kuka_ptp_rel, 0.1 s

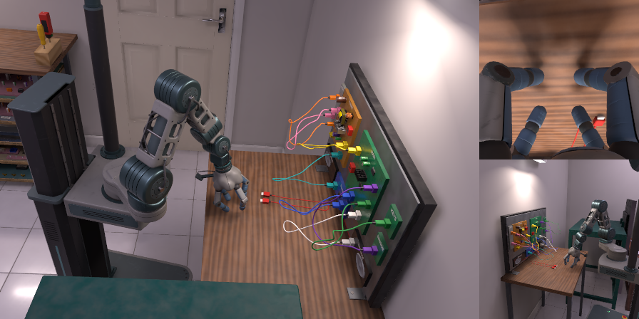R joints 43 -104 20 136 15 14 5, 413 125 35, 31 3 -95, 59 78 22, 60, tips 0 -40 157, 39 0 157, 0 39 157, -39 0 157. Torso joints 580. Base. Camera 528 -918 1068, -9 78 -62, 98 18 9

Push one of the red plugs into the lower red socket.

PTP_REL {A1 -0.15, A2 -1.17, A3 1.39, A4 -1.02, A5 2.30, A6 -1.61, A7 0.96}
GRIP(51.1)
